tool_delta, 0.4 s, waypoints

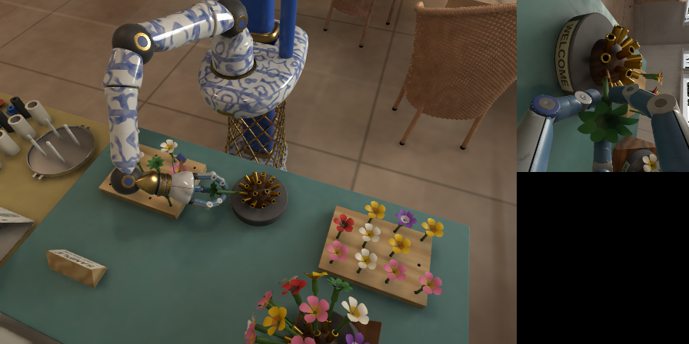R -115 773 498, 86 49 16, 49 -69 -54, 11, tips 0 -11 145, 15 7 146, -12 6 145. Base. Camera 867, -1 81 59, 100 1 0

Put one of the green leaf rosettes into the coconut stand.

R500500500500500500534t500479501i516510500m483510501 B500500500
